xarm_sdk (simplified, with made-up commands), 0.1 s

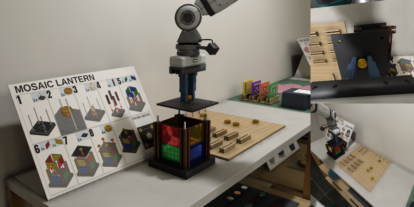R 589 251 195, 1 0 -100, 15 99 0, 23. Camera 119 1107 423, 55 -80 -24, -83 -56 -2
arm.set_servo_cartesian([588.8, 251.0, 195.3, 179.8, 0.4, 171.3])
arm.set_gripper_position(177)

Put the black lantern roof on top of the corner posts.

arm.set_servo_cartesian([580.3, 259.4, 189.0, 179.6, 0.2, 171.3])
arm.set_gripper_position(91)
